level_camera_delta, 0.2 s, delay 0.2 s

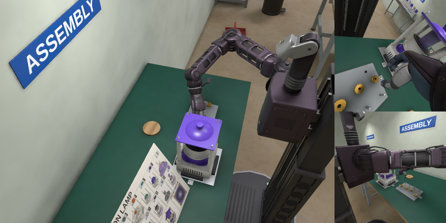R 124 1017 886, 0 100 0, 22 -1 -98, 39, tips 12 13 104, 20 65 106, 5 65 106, -9 34 55, -18 33 50. Base. Camera 1124, -3 74 67, 100 3 0

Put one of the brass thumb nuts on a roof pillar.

R500544500500489500501t500500500i500500500m500500500r500500500l500500501 B500500500
